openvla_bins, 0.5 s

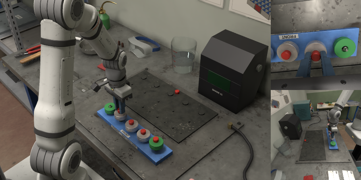R -59 71 1275, 6 79 61, -63 -44 63, 19. Base. Camera 1823, -5 -79 -61

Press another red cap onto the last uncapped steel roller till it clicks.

129 132 130 128 128 128 1 128 128 128
